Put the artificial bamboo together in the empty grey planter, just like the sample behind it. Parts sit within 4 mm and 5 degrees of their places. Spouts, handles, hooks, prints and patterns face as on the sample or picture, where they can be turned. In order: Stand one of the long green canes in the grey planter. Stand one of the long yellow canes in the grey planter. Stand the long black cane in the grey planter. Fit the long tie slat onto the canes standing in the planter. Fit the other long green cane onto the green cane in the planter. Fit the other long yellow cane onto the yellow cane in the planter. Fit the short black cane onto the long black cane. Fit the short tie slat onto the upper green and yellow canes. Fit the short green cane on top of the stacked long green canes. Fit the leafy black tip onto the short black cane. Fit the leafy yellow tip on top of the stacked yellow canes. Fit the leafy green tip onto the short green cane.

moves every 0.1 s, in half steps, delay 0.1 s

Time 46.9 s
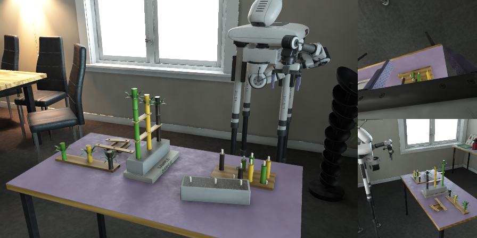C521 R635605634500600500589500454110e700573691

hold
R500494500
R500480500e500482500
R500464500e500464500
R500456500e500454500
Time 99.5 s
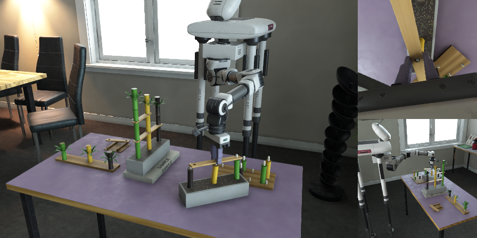C521 R537650526503600500450501586024e586584601

R503502505502456499500
R504502507502454499500
R504502507502452499500
R504502507503452501500
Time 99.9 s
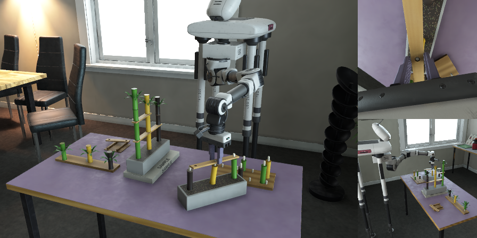C521 R536650526503600499427503569028e586583601

R502502508503452501500
R502504508503452501500
R502504508503454501500
R504504507503454501500
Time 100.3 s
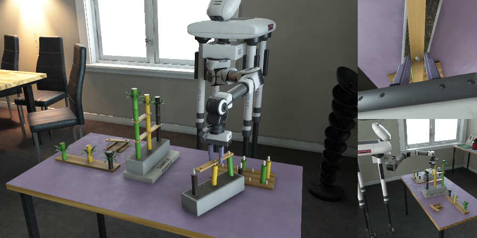C521 R536649526502600499410502544028e586582601

R503502510503454501500
R502500508502456499500
R504500503502458499500
R501500502500458500500
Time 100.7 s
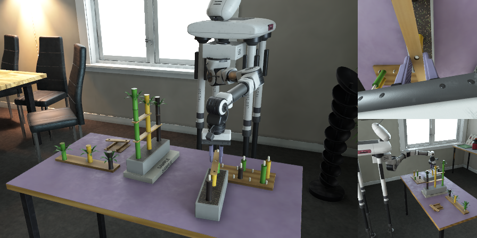C521 R536650527502600500401502514024e586581601

R501500502500458500500
R501500502500458500500
R502500504500458500500
R500500504500458500500
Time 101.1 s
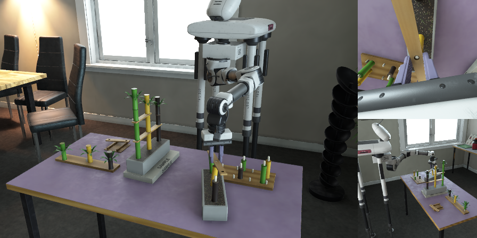C521 R536650526501600500401501484024e585581601

R502500504502458499500
R499500503500458500500
R500500500500460500500
R500498500500460500500
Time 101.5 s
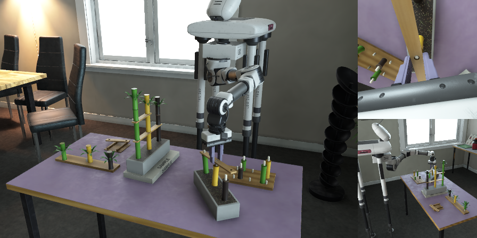C521 R536650527501600501410501456024e585580601

R500498500500458500500
R497498499498458501500
R500500500498458501500
R500500500500458500500
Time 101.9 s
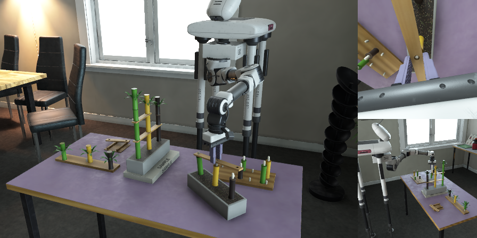C521 R536649527501600500427501432024e585579602

R500500500500458500500
R498500501500460500500
R500500500500460500500
R500500500500458500500
